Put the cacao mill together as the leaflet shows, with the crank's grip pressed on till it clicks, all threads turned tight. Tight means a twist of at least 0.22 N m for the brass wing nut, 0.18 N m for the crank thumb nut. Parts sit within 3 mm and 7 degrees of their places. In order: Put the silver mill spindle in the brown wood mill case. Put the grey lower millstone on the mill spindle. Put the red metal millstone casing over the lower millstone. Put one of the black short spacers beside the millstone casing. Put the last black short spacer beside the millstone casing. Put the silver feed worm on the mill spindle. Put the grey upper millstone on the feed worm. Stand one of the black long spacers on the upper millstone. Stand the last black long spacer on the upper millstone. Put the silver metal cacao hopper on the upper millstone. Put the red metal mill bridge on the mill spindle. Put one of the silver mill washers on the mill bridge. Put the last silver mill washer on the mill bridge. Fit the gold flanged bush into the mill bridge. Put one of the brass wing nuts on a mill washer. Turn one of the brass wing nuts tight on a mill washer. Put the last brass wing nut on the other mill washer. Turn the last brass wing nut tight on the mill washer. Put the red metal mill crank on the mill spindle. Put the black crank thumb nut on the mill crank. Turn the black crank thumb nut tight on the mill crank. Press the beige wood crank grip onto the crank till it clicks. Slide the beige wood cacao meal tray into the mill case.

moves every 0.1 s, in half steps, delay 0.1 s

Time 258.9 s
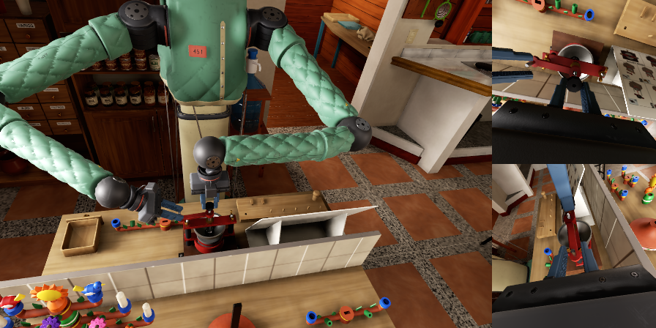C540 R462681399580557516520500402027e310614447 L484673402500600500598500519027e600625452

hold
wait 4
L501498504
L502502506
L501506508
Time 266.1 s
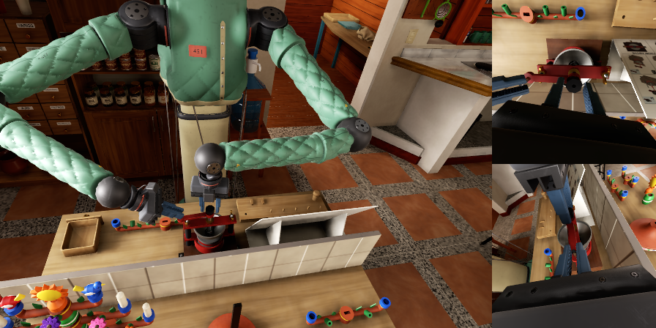C540 R462681399580557516520500402011e310614447 L484680404500600501598500520037e600629453

L501496502498390501500
L501500504498388501500e486546515
L503498503500390500500
L503498501500390500500
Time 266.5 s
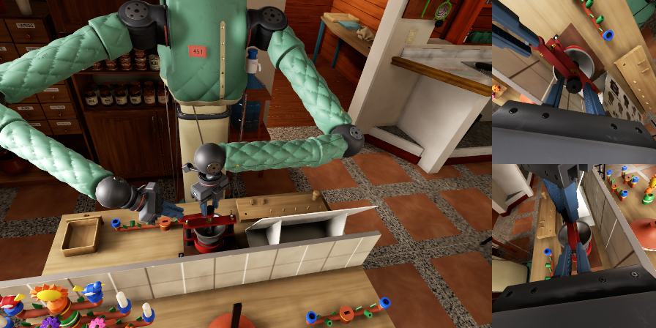C540 R462681399580557516520500402011e310614447 L483680404500600500555500583037e598638457

L501500504500396500480e479544513
L501498504500432500500
hold
hold
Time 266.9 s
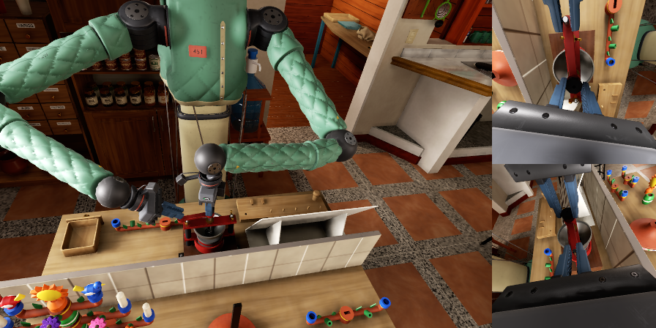C540 R462681399580557516520500402011e310614447 L484681404500600501508499600028e596644459

L501496502
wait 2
L501496502498544501500
L501496502498588501500
L503496501500608500500e509452476
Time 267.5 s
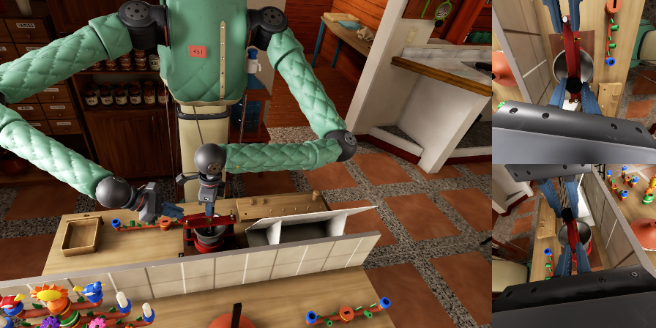C540 R462681399580557516520500402011e310614447 L483681404500600500528500596028e597641458

L503496501500610500500
L503496503500608500500
L503496503498610501500e507456481
L503496501500610500500
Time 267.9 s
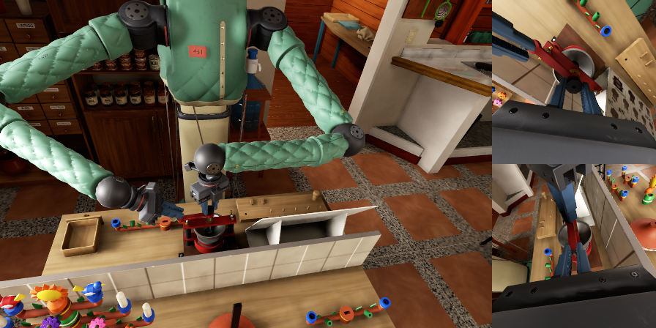C540 R462681399580557516520500402011e310614447 L483681404500600500588500548028e599631454

L501496502500610500500
L501496502500608500500e498460482
L501496504500610500500
L501496504500610500500
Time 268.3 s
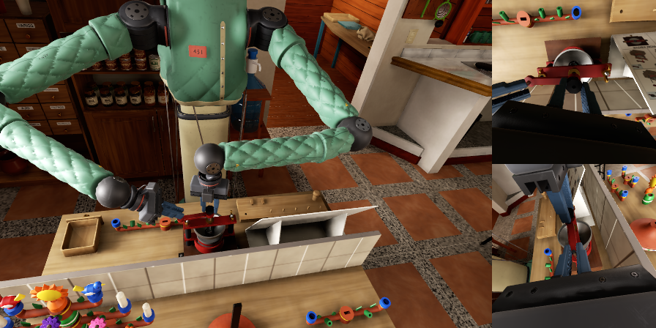C540 R462681399580557516520500402011e310614447 L483681404500600500596500472028e601622451

L501496504500610500500e497466484
L501496502500610500500
L501496502500608500500
L501496502500612500500e495466485
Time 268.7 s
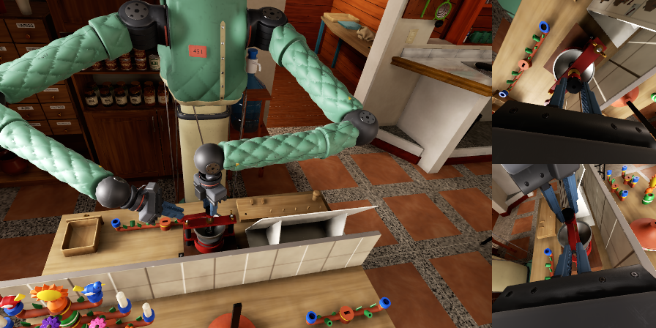C540 R462681399580557516520500402011e310614447 L483681404500600500548500412028e601615448

L503496503500610500500
L503496503500608500500
L501496504500608500500
L501496502500610500500e491470486
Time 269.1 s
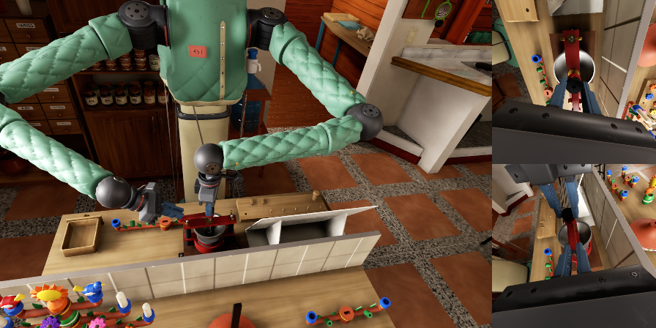C540 R462681399580557516520500402011e310614447 L484681404500600500471500404028e601609446

L501496504500610500500
L503496503500610500500
L501496504500610500500e493476490
L503496501500610500500
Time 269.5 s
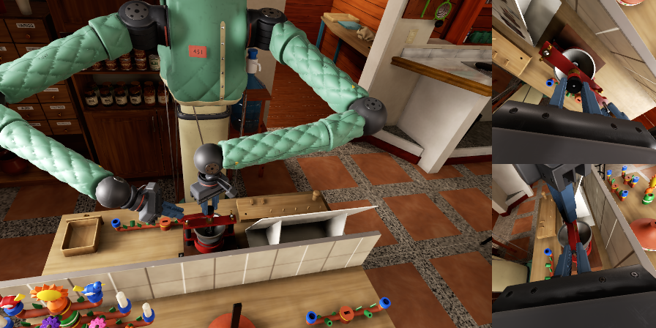C540 R462681399580557516520500402011e310614447 L483681404500600500412500453028e601602445

L501496502500610500500
L501496504500612500500e493474490
L501496504500610500500
L503496501500610500500
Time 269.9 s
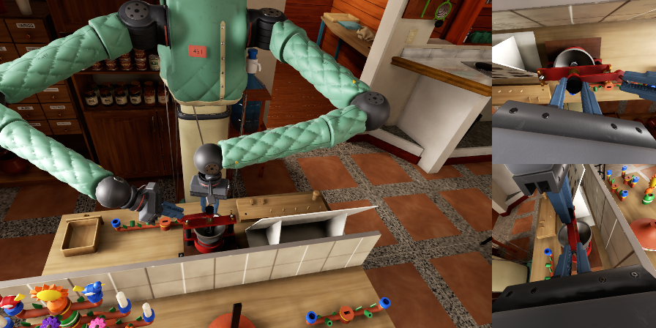C540 R462681399580557516520500402011e310614447 L483681404500600500404500529028e600596443

L503496501500604500510
L503496503501564502500
L501496504500526500500
hold
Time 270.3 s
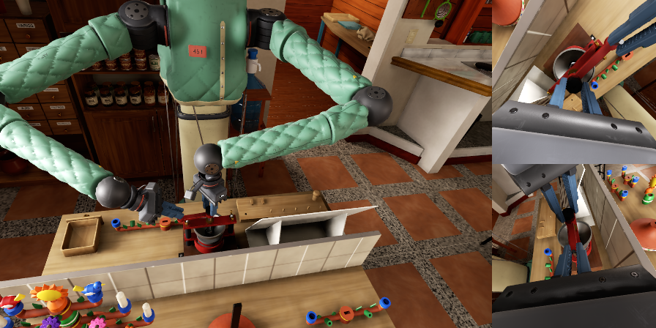C540 R462681399580557516520500402011e310614447 L484681404500600501436499577038e600594443

L501496502500492500500e492498494
L503498501498454501500
L503498501498414501500
L501498504500392500500
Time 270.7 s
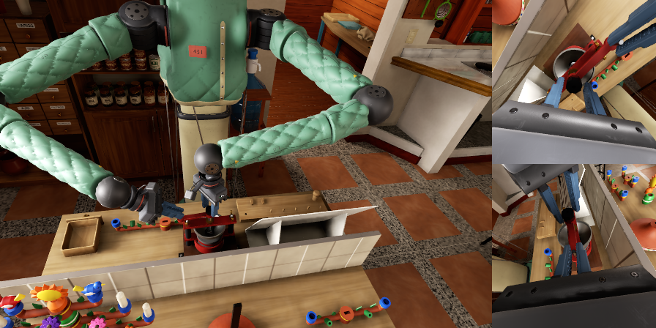C540 R462681399580557516520500402011e310614447 L483681404500600500422500563038e600595443

L501496504500386500500e497532503
L501498504500386500500
L501498502500386500500
L501500504500384500500e495532504
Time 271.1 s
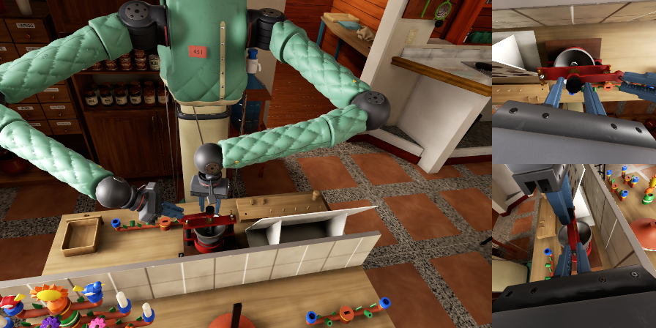C540 R462681399580557516520500402011e310614447 L483681404500600500401500487038e601601444

L503496501500386500500
L501498504500384500500
L501498504500384500500
L501498504500386500500e493532504
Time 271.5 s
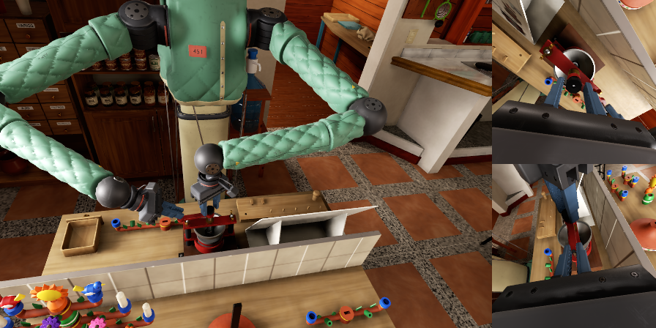C540 R462681399580557516520500402011e310614447 L483681404500600500442500418038e601608446

L501496502500388500500
L501498502500388500500
L501498504500386500500
L503498503499388498500e491532505
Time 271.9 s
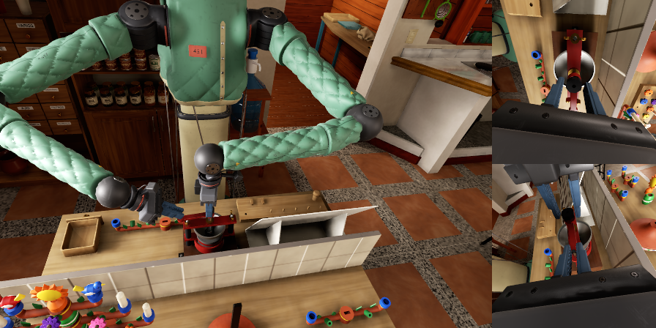C540 R462681399580557516520500402011e310614447 L483681404500600500520500402038e601614448

L501498504500388500500
L501496502500388500500
L501498504500386500500
L503496501500386500500e488538508
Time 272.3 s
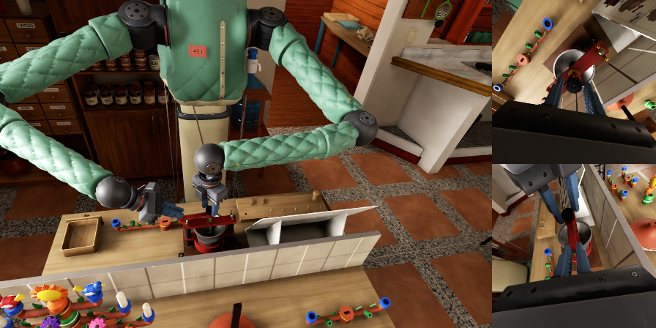C540 R462681399580557516520500402011e310614447 L483680404500600500585500447038e601622451

L501498502498388501500
L501498502497388499500
L501498504500384500500e485546511
L501498504500384500500
